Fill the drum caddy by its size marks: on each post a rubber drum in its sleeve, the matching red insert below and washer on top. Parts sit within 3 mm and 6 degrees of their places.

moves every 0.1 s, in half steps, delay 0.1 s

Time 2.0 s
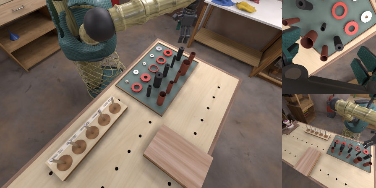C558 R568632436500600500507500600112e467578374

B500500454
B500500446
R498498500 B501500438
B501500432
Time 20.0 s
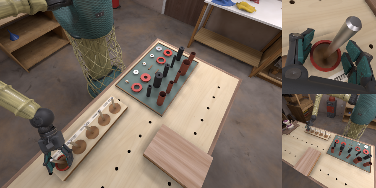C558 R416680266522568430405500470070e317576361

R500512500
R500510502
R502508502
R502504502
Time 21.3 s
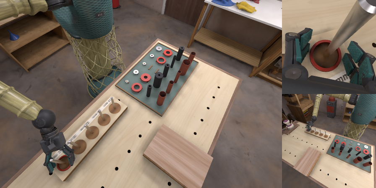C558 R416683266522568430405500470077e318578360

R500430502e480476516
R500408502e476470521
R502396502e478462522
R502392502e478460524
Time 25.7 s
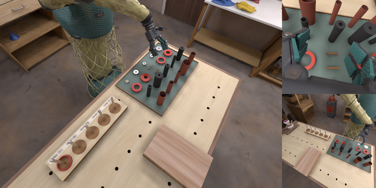C558 R543659434549568445425500434085e458550387

R530574539502492498500e553556528
R514568521502494498500e534548513
R505548508e519534504
R500526500500498500500e508520499
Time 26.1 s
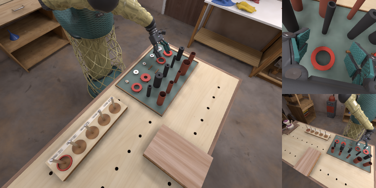C558 R550674444551568447428500430085e470562394

R498510502
hold
hold
hold
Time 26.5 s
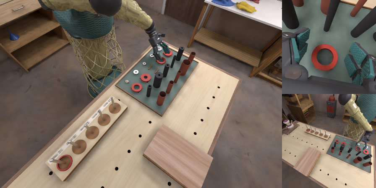C558 R550678444552568448429500430085e472564394

hold
R500500498
R500502496
hold
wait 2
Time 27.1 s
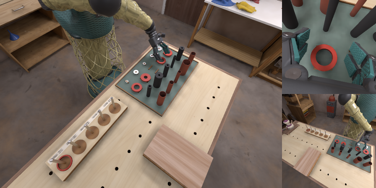C558 R550678444552568448429500430085e471564393

R500506500
R500514500
R500526500
R500532500e508524499
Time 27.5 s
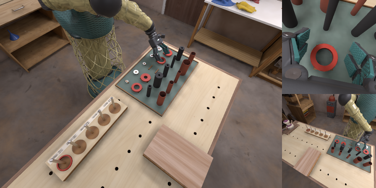C558 R550680444552568448429500430085e472565394

R500526500
R500516498
hold
hold
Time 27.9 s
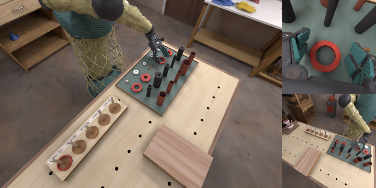C558 R550685443552568448429500430085e473569394

R500500500500500500460
R500502500500500500460
R500500500500500500460
R500500500500500500490
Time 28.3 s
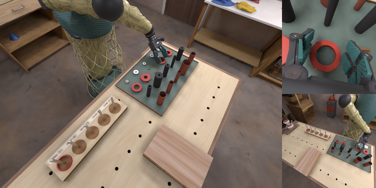C558 R550685444552568448429500430070e474570394

R500500500500500500490
R500494502500500500490
R500486500
R500474500e492484497
R500466500e487480493
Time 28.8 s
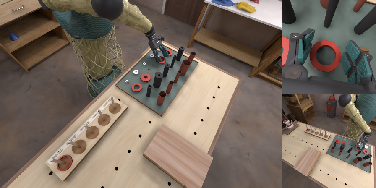C558 R550683444552568448429500430069e473568394

R500472500
R500482502
R500492502
hold
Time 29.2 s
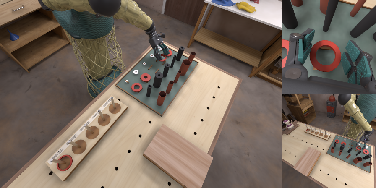C558 R550678444552568448429500430069e471565393

hold
R498486498
R498470496500502500500
R491446489500504500500e475464489
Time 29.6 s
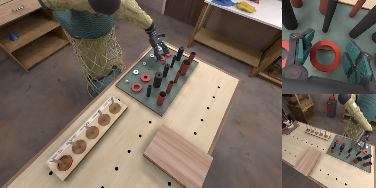C558 R550676443552568448429500430069e471563394

R482428478500506500500e459454478
R467426453500508500500e442446468
R451438437500508500500e429448459
R444454426500508500500e420458452
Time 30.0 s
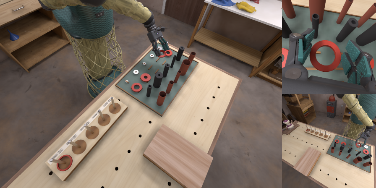C558 R545661436550568445426501433069e462553389

R439468418500508500500e418468450
R437480414500508502500e416476451
R437486414500508502500e416482453
R435490416498508500500e415486455
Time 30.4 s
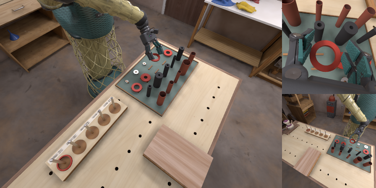C558 R531655418546568443422501437069e443545378

R435488414498508500500e409486457
R434488412500508500500e405488460
R435488414500508500500e401490462
R435490416500506500500e400492466
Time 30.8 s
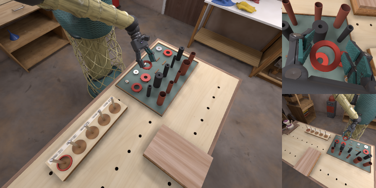C558 R516652398543568441419501442069e423543368

R435490416500506502500e401494472
R437488416500508500500e399496477
R437488416500508500500e397500481
R435490416498506500500e398502485
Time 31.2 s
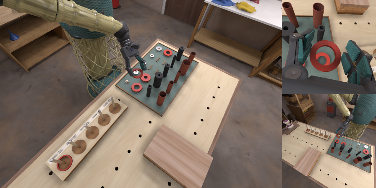C558 R502650380540568439416501446069e400541361

R435488414498506500500e396504489
R437488416500508500500e397506493
R437488414500508500500e397508497
R437490416500508502500e403508500
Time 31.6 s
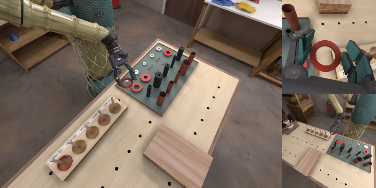C558 R487647360537568437413501450069e376542358

R435488416500508500500e402512504
R435488416500508500500e404516506
R435488416498506500500e409518510
R435488414498506500500e413518513
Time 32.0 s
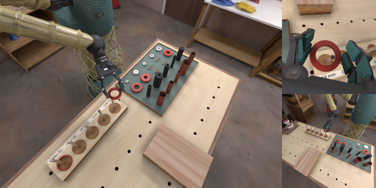C558 R473645341534568435411501455069e353545359

R437488416500508500500e419518515
R437486416500508500500e423520516
R435488416500506500500e427522518
R435490416500506500500e433522517
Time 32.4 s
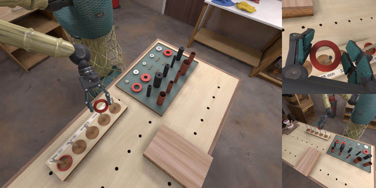C558 R458643322531568433409501459069e335550362

R435488414498508500500e441524516
R437488416498508502500e447524516
R437488418500508502500e451522515
R437488416500508500500e455520515
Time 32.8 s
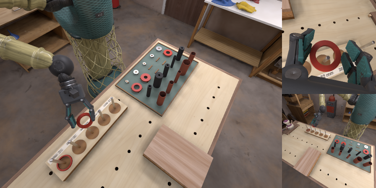C558 R444640303527568432407501464069e321555366

R439496420498506500500e465520512
R446524431498508500500e480524502
R460554448500508500500e497530490
R481578472
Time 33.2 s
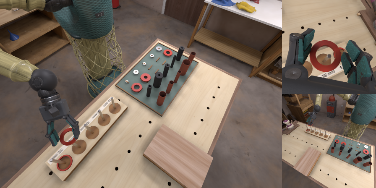C558 R431643286524568431405501469069e313560368

R493590495498502500500
R500594504e518534478
R503592506e524540475
R502586504e520532480
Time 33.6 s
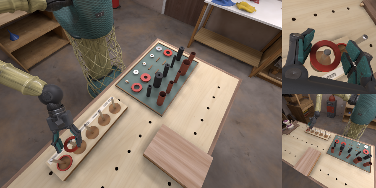C558 R429663284522568430404501470069e316567364

R504572504e520528482
R505550506
R502530504
R500514504
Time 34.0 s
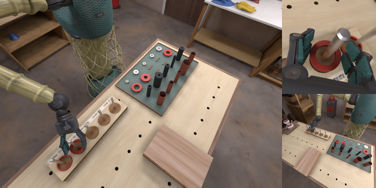C558 R429677284522568430405501470069e321573360

R500506502
hold
hold
hold
hold
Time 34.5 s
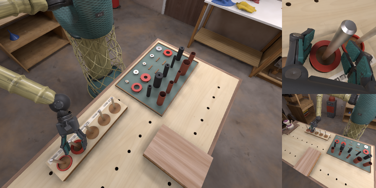C558 R429679284522568430405501470069e322574359

hold
R500498504
hold
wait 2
R502506502
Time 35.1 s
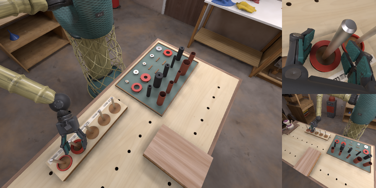C558 R429679284522568430405501470069e322574359

R500512502
R500514502
R500512502
R500510502
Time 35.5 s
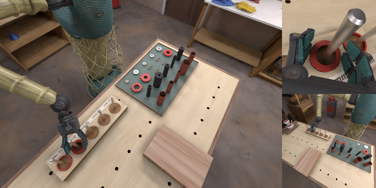C558 R429682284522568430405501470069e322575359

R502508502
R502504502
hold
hold
R500500502500500500510
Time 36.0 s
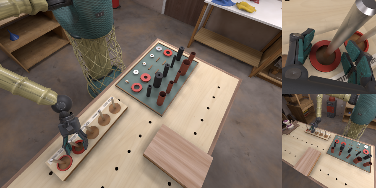C558 R429683284522568430405501470069e323575358

R500500502500500500508
hold
hold
R500492500
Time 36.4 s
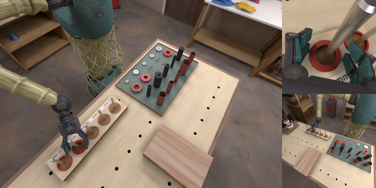C558 R429683285522568430405501470078e323576358

R502480500
R502460502
R500434502e478478516
R500412502e468470524
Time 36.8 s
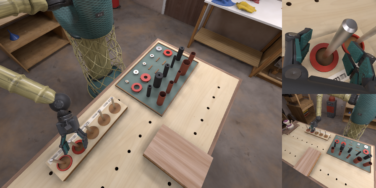C558 R429677284522568430405501470078e322573359

R502400502e471464525
R502396500500500500500e474462525
R502396500e476462525
R514406517e488464519
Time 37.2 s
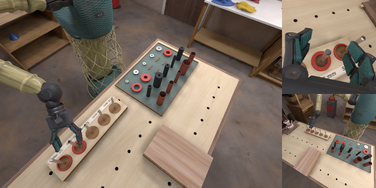C558 R429655284523567430405501470078e315567365

R533430543e507464509
R549458563500500500508e524466499
R560486576e541470490
R563504580e553472484
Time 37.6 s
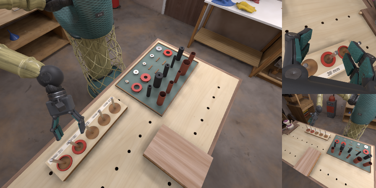C558 R437642295523567430405501470083e316559367

R565508584e560474481
R565508584e566476481
R565506582e573474482
R567508583e578474482
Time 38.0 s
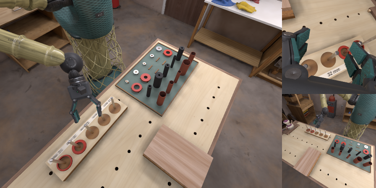C558 R451644313523567430405501470086e328553363

R567508583e583476483
R565508584e585480485
R563508582e589478488
R565506584e596476492
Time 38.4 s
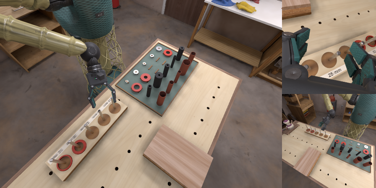C558 R465646332523567430405501470086e346547360

R565506584500500502500e598482494
R565508584e600486495
R565508582e602488499
R563512580e605492503
